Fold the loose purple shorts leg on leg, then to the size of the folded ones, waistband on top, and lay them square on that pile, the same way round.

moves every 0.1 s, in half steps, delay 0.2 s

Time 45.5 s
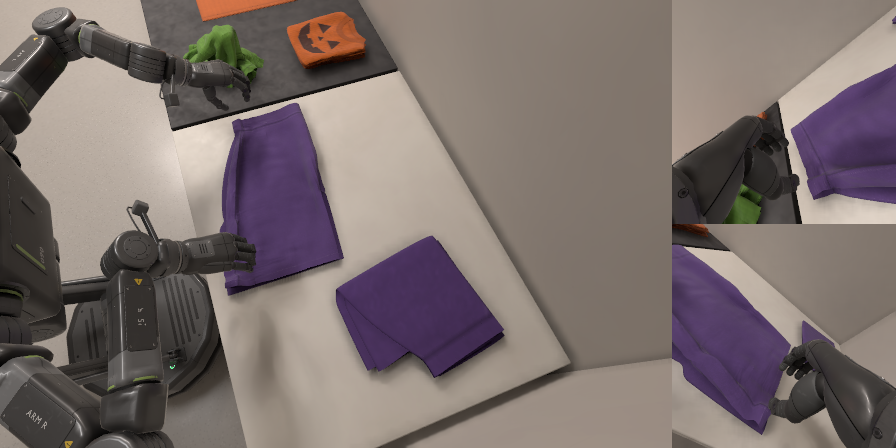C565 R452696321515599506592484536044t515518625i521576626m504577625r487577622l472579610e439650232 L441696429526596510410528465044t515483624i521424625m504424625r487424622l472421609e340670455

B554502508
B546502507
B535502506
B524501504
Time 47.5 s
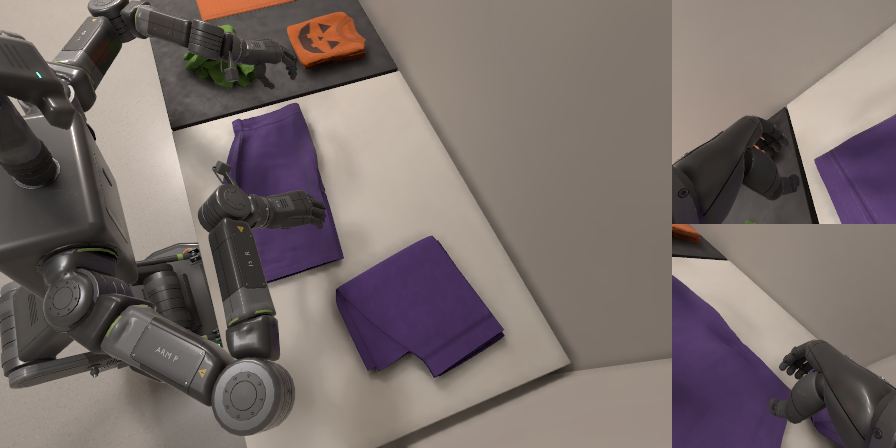C565 R484695344514599506589485543045t515517624i521577626m504577625r487578622l473580610e475650253 L467696446525596511411527464045t515484624i521423625m504423625r487423622l472421609e365670470

R495498555499480503500 L467500474500512504500
R495498560499480503500e515494546 L464500473498512505500
R494498564496478501500e515492552 L464502471498514505500
R494498569496476501500e514492555 L462500472500514504500
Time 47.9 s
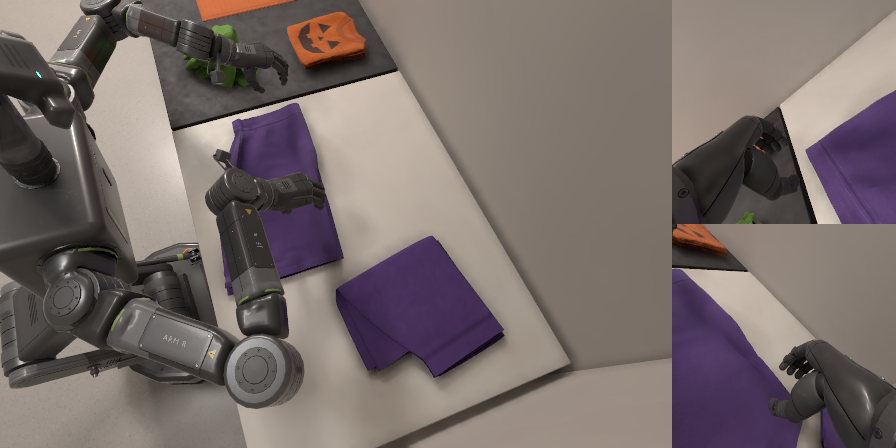C565 R483696355512599506583487554046t515517624i521577626m504578625r487578622l473580610e478650260 L461696441523597508408524470046t515484624i521423625m504423625r487422622l472421609e360669471

R495498572497474503500e512494555 L461502470500514504500
R494498575499474503500 L463502469498516505500
R495498577499474503500 L465504470498516507500
R493500577497472503500 L466506472498516507500
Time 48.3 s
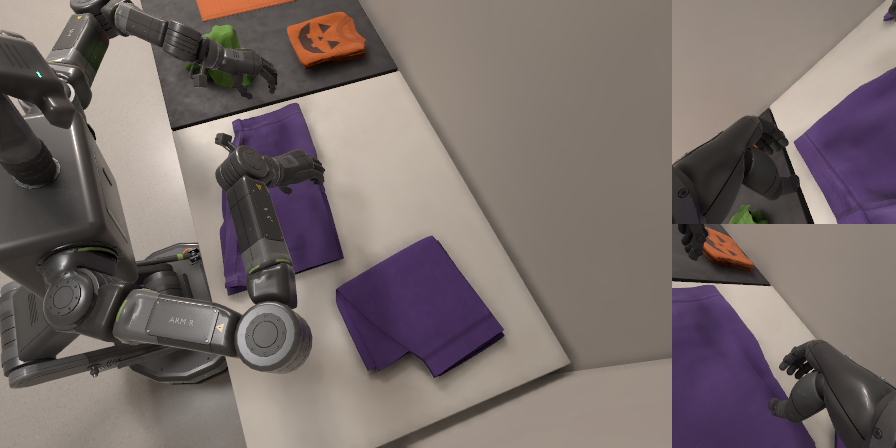C565 R482696369509599505573490568046t515517625i521577626m504578625r487578622l473580610e481648271 L453697436521598506405521479046t515484624i521423625m504423625r487422622l472421609e355668471

R495500579497470503500 L468506471498516507500
R493500579497470503500 L469506473498516505500
R493500579499470503500e499502571 L473506474500516504500
R493500579499470503500 L474508478500514504500
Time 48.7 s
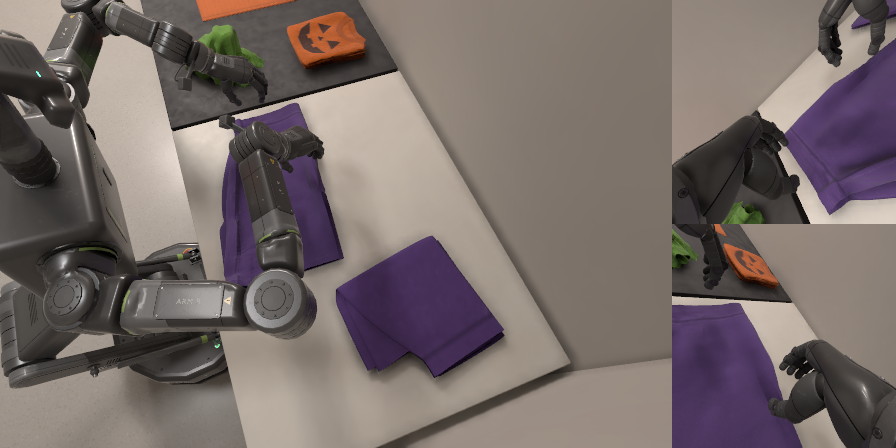C565 R481696385505600504558494581046t515517625i521577626m504578625r487578622l473580610e482649284 L446698430516599502402517489046t515484624i521423625m504423625r487422622l472421609e350667471

R493500579498470501500 L477512479498514507500
R493500577497470503500 L480518482498512507500
R493500577497470503500 L483522483500512506500
R494500575497472503500 L485526484501512504500
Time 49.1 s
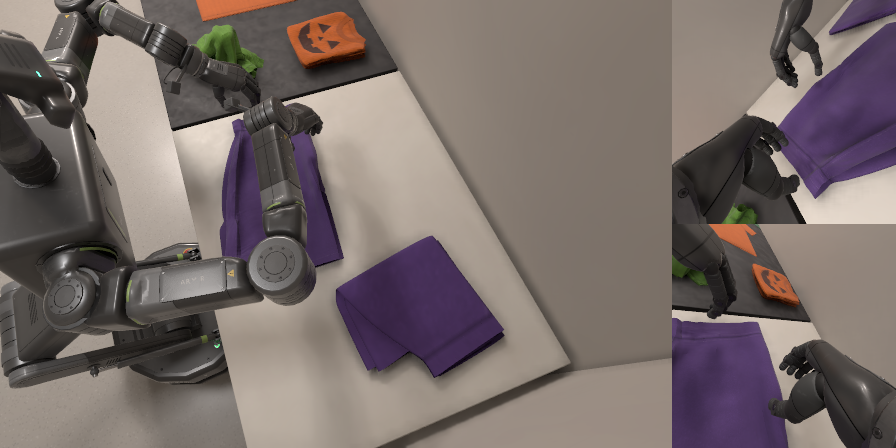C565 R480697401503600503541496591046t515517625i521577626m504578625r487578622l473580610e482650297 L442701426513599500401513499046t515484624i521423625m504423625r487422622l472421609e347667471

R492502571498472501500 L488524485501510504500
R493502567498474501500 L489524489500508504500
R492506563496476501500e474512572 L492518490499508503500
R490512559496476501500e470512573 L495510493
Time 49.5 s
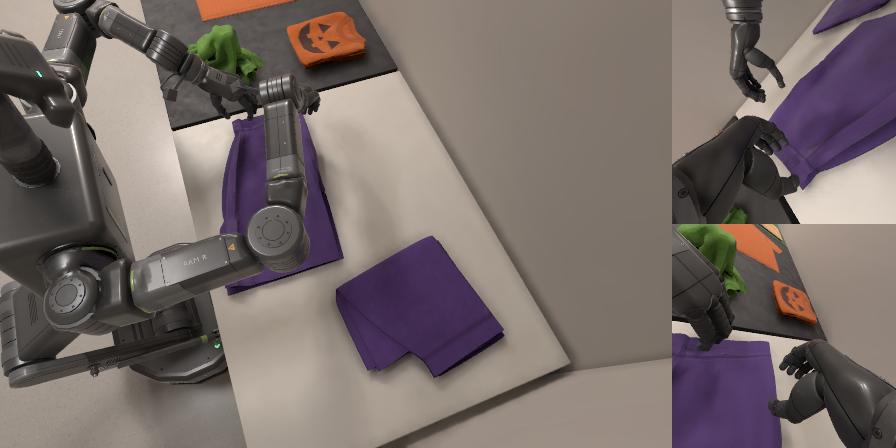C565 R479697417501600500522500598046t515517625i521577626m504578625r487578622l473580610e479653312 L439706424510600500401510506046t515484624i521423625m504423625r487422622l472421609e345667470

R489518557496478500500
R487524552497480499500
R485528546496482500500
R485526540497484499500
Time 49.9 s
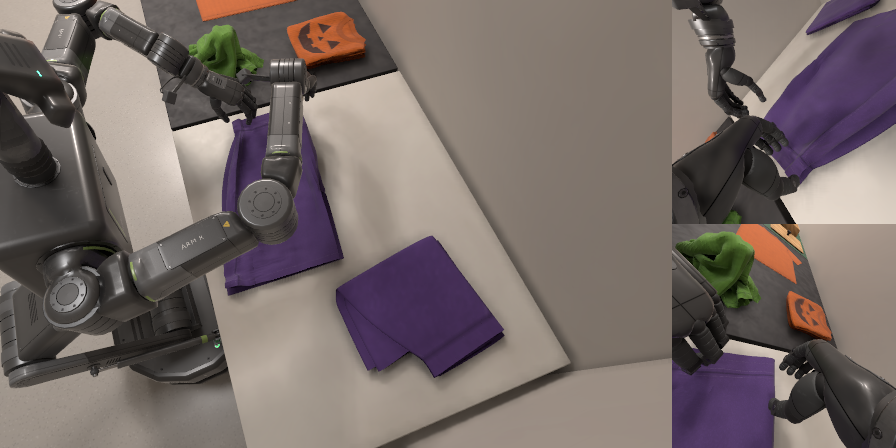C565 R477700429500600497506503600046t515517625i521577626m504578625r487578622l473580610e473656326 L438708423509600499401509509046t515484624i521423625m504423625r487422622l472421609e345668470

R486526537497486499500
R489522532497488499500
R491518527497488499500
R493510515
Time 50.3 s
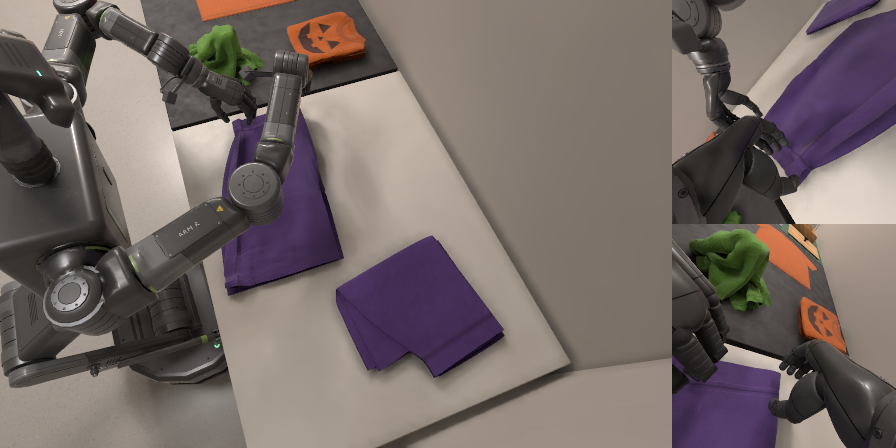C565 R474706437500600494496506600046t515517625i521577626m504578625r487578622l473580610e466660338 L438708423509600499401509509046t515484624i521423625m504423625r487422622l472421609e345668470

hold
hold
hold
hold
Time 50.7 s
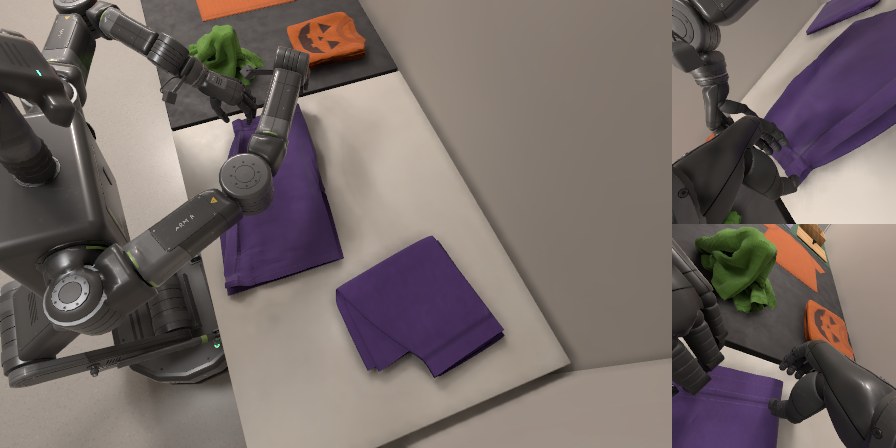C565 R473708440501600493491507599046t515517625i521577626m504578625r487578622l473580610e461662344 L438708423509600499401509509046t515484624i521423625m504423625r487422622l472421609e345668470

hold
R501498497
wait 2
R499496496
hold
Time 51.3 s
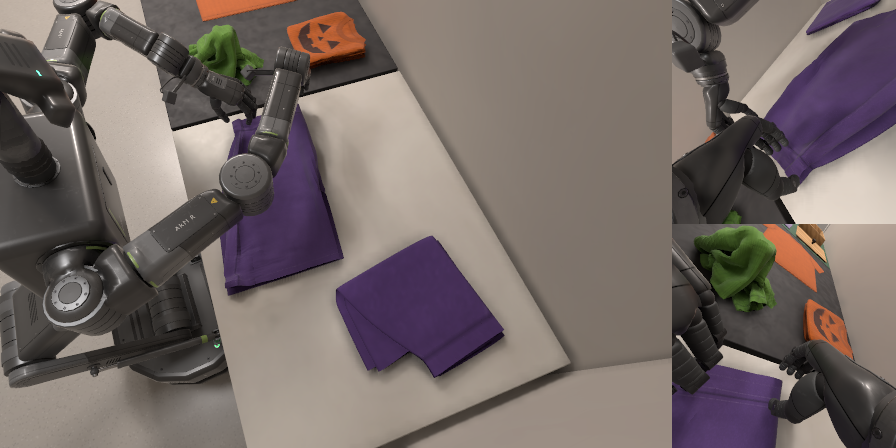C565 R474708440501600493491507599046t515517625i521577626m504578625r487578622l473580610e461662344 L438708423509600499401509509046t515484624i521423625m504423625r487422622l472421609e345668470

hold
R499502496 L499502498
R499506496 L499508498
R499512496 L499512496
R499514496 L500514496
R499516496 L500516496
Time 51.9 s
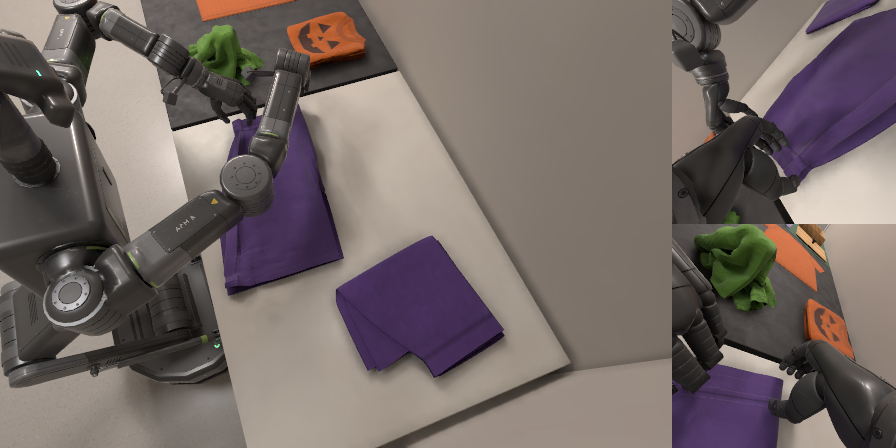C565 R474709440501600493491507599046t515517625i521577626m504578625r487578622l473580610e461662343 L438709423509600499401509509046t515484624i521423625m504423625r487422622l472421609e345668470

R499518496 L501518497
R499518496 L499520496
R499518496 L499518496
R499516496 L500516496
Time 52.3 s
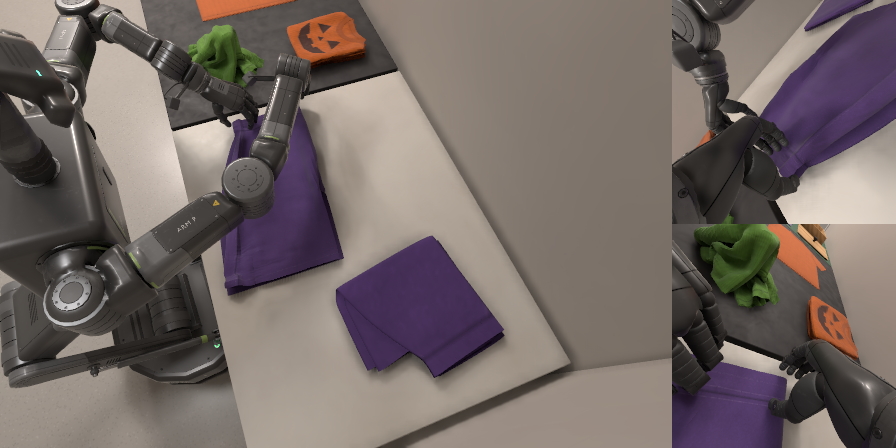C565 R474713440501600493491507599046t515517624i521577626m504578625r487578622l473580610e462664343 L438713423509600499401509509046t515484624i521423625m504423625r487422622l472421609e345669470

R497516497 L501516497
R497514497 L501514497
R499510496 L499510498
Rt501499500
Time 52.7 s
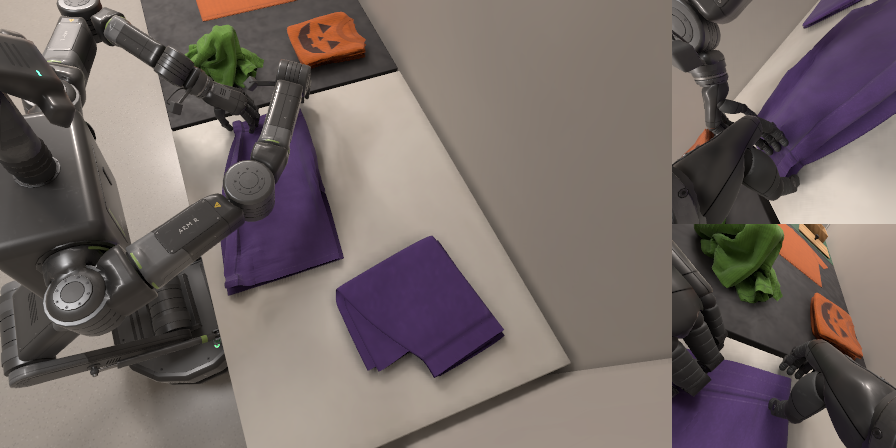C565 R474717440501600493492507599046t515517624i521577626m504578625r487578622l473580610e462667343 L439717423509600499401509509046t515484624i521423625m504423625r487422622l472421609e345670470

R499504496
L499504498m500499500
Lm501499501
Lt501500500
Rt501502500i500498500r500496500l500497500 Lt501495500i500502500m500500501r500504500l500504500
R500504494498500501500t501510499i500494499m500498500r500494500l500494500 L501504497t501484497i500508499m500504499r500505500l500505500
Rt502520496i500489498m500495499 L503504497t502471493i500514498m500507498r500505500
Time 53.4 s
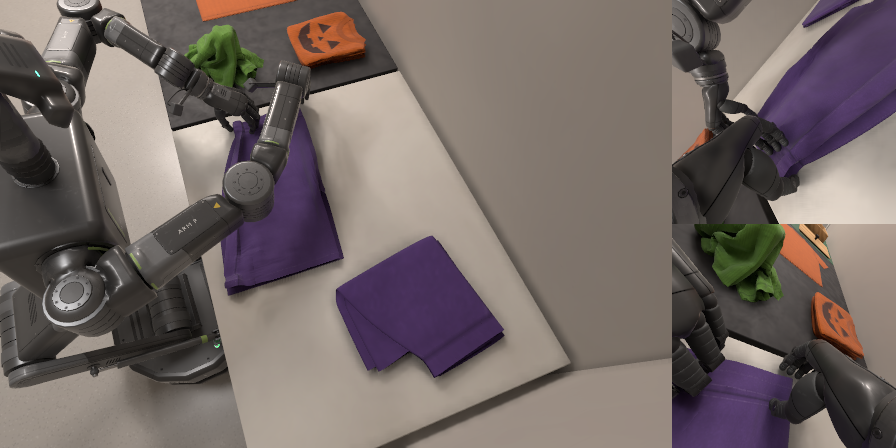C565 R473717440501600493491507599046t514517624i521577626m504578625r487578622l473580610e461667343 L439717423509600499401509509046t515484624i521423625m504423625r487422622l472421609e345671470

R499504492t504532491i500483496m500491498r500497500 L503504497499500498500t504463487i499520495m500511497r500504500l500504500
Rt503528491i500486497m500491498r500497500l500497500 L501502497t503472489i499518495m500511498r500505500l500505500
R500502494500500500500t502526490i500487497m500490498r500495500l500495500 L501502497501500497500t501488496i500512497m500509499r500506500l500507500
Rt500514495m500492499r500493500l500493500 L501500497t500499501i500509499m500505500r500506500l500507500
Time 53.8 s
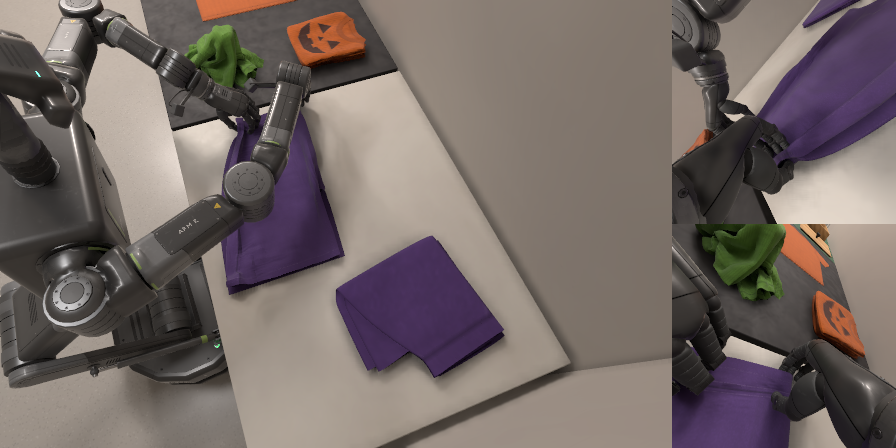C565 R474718439501600492491508599024t516531622i521566624m504573624r487572622l473574610e462667343 L440718422510600499401510509011t517458618i521434623m504430623r487428622l472426609e346671470

R502500493498500501500t499506499i500495499m500495500r500494500l500494500 L500500496499500498500t499504503i500506500m500503501r500506500l500506500
R502500493t499502501i499496500m500498501r500495500l500495500 L501502497t499505503i500505500m500502501r500503500l500503500
R502500493t499498502i500497501r500496500l500496500 L503502497499500498500t499509504i500501500m500500501r500499500l500499500
R502500493499500498500t498497502r500496500l500496500 L503502497t499513504i500498501m500499501
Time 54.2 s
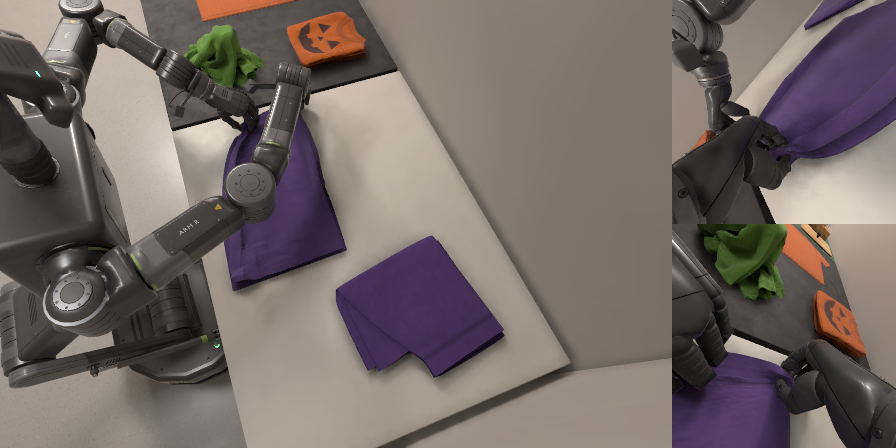C565 R473718438501600492491508599003t518544619i521561623m504563623r487565622l473567610e462667342 L440718422512599499401512509004t517455619i521437624m504436624r487435622l472434609e346671470

R501502491497500499500t498495502i500498500r500496500l500496500 L503502497t499513503i500496501m500498501l500497500
R501502491t499497502 L503502497500500500500t499504502i500498501r500503500l500503500
R501502491t499496502m500499501 L503502497499500498500t500492498i500503499m500500501r500505500l500504500
R501502491t500504499i500496499m500497500 L504502499t502479493i500509497m500503499
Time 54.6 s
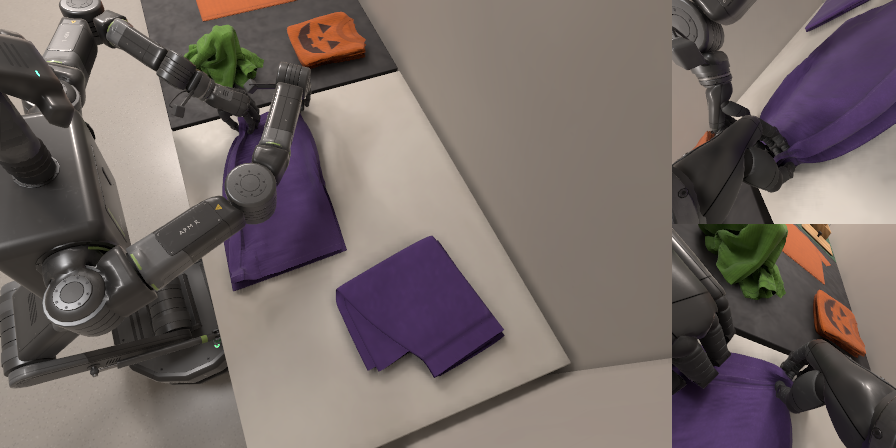C565 R473718438501600491491509599005t517542621i521560624m504563624r487560622l472562610e463667342 L441718422513599499401513509015t516467623i521437625m504437624r487435622l472433609e346672470

R501504491497500499500t501513495i500490497m500494499r500499500l500499500 L504502499499500498500t504469486i500515495m500507498l501502500
R501504491t503524488i499484494m501491497 L503502497t504472485i499516494m500507497
R501502491t503525486i499483493m501491496r500498500l500498500e500494500 L501502497501500497500t503475487r500501500l500502500
Rt503525486i499482493m500492497e502494499 L502502499i499517494m501507498r500502500l500502500
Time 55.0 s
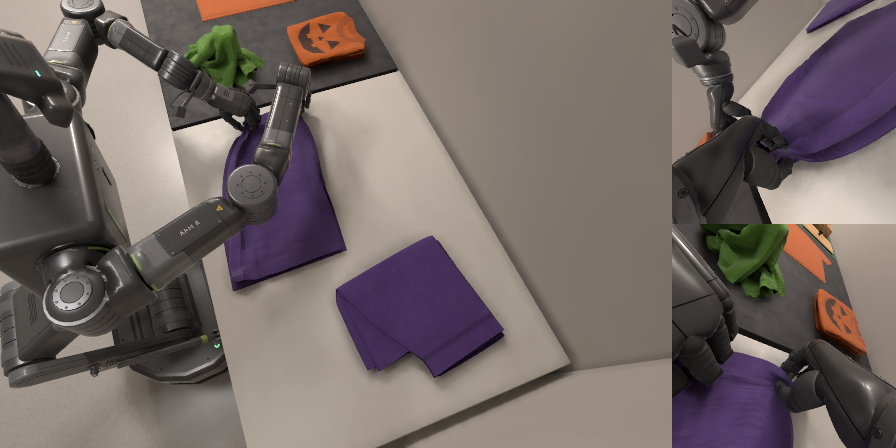C565 R474718437501600490491510599003t516542621i521559624m504561624r487558622l472560610e463667341 L442718422515599498401515509003t516458621i521440624m504439623r487439622l472437609e346672470

R503504490498500501500m500492497 L504502499t504475487m501508498
R501504491t504524487i499480493r500499500l500499500 L504502499499500498500i500518493r500502500l500502500
R502504489497500499500t504525486i499479492m501491496r500498500l500498500 L506502498t504474486i499519493m500509498r500502500
R501504491497500499500 Lm500509497r500502500l500502500
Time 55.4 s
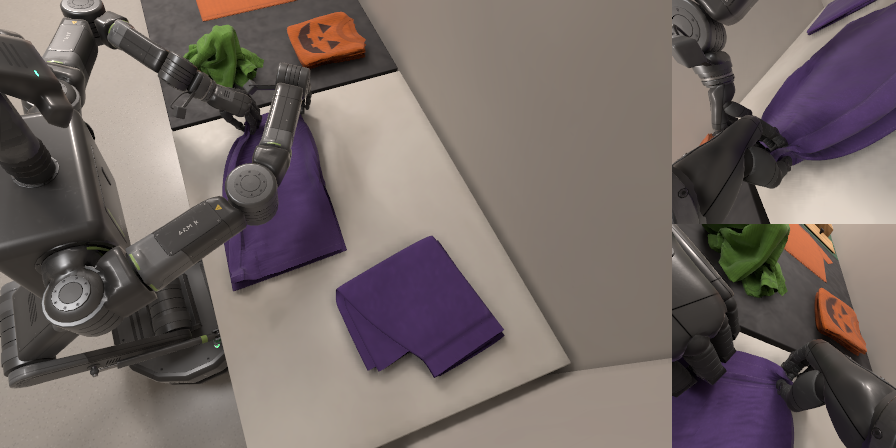C565 R474718436501599489491511599000t516545620i520560625m504559624r487557622l472559610e464666341 L443718422516599499402516509002t516456621i521439624m504439623r487441622l472439609e346672470

Rt505526486m500491496r500498500 Lt503473485r500502500
Rt505526486 Li498520492m501509497r500502500l500502500
hold
Ri503478491l500499500
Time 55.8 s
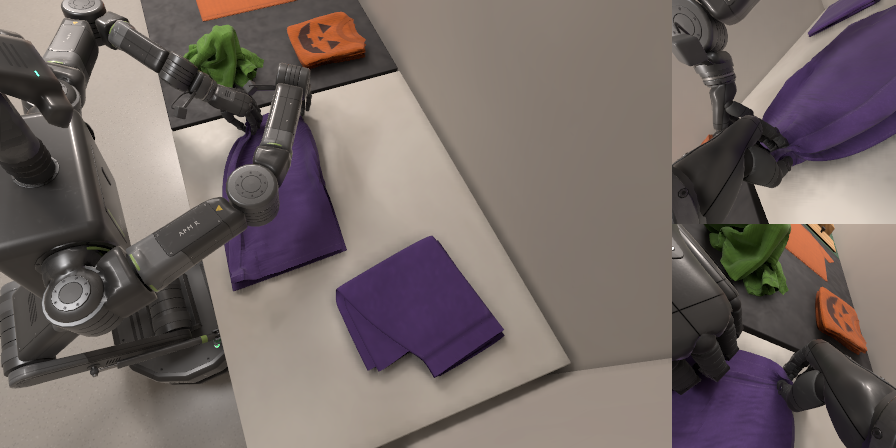C565 R474717435501599489491511599000t514545620i517560625m504558624r487554622l472557610e464666340 L443718422517598498402517509001t516456621i522439625m504440624r487443622l472441609e346672470

Lt504472485r500502499
hold
Lm500509496
Lt504472484i500521491m500510496l500501500
R500502496
R502494495501500502500 L501494497
R502484493503500501500t506526485 L500482496e504490500
R504470492505500502500r500499500 L500470494503500501500t502471484i495521492r500502500e505486502
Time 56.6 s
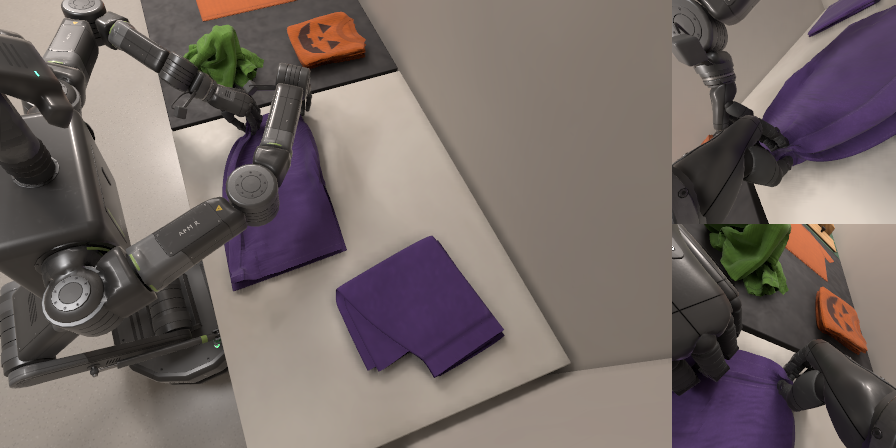C565 R474717435501599488491512599000t514545621i516560625m503558624r487554622l472556610e464666340 L444718422517598498402517509001t518456621i524439625m504441624r487444622l472443609e347672470

R504460492509500501500m501491496 L498462490e509486501
R503454490511500502500 L498456488503500501500
R504452488511500502500 L499452485503500501500i501522491m501510496
R507448485512502504500 L500450483505498502500l500501500
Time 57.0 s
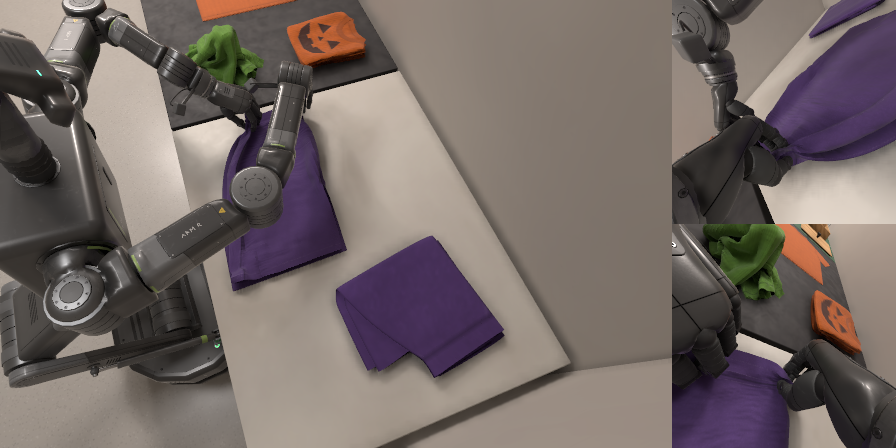C565 R475713434500600492491508599000t514545621i516560625m503558624r487553622l472556610e466664338 L444713422517599499402517509001t516456622i519439625m504441625r487445622l472444609e348671470

R510450481514502503500 L503450480506498504500i501523491
R511452477516500503500e526482460 L504452477504498505500t502471483m500511495
R512454474514500503500e524482461 L505454474504498505500t501470483r501501500
R511458472514500503500e523486459 L505458473i491519492
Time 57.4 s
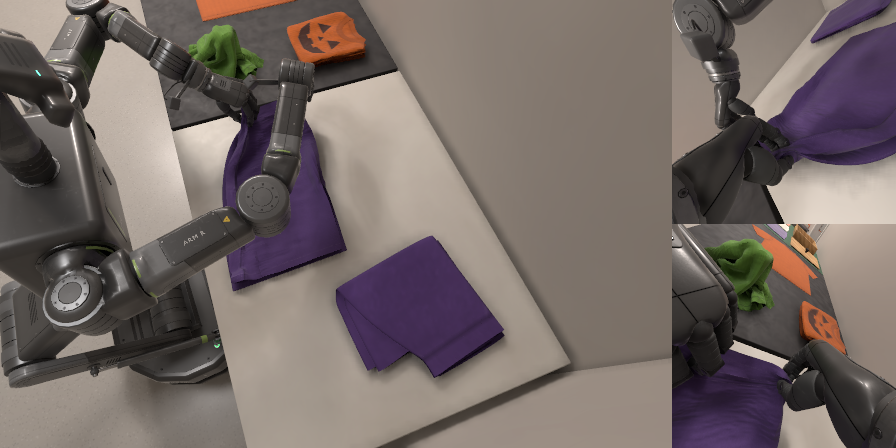C565 R475705433499600499491501600000t514545621i516560625m503558624r487553622l472556610e471662331 L444705419516599502402516509001t518456622i523440626m505441625r487446622l472444609e353669471

R512464474512500504500t505526485 L505464473503500503500r500502500l500501500
R512468476511500502500 L504470475503500503500t502470483i491519491m501511495
R509474479507500502500 L502476478i493521490
R506484487504500500500 L501486487
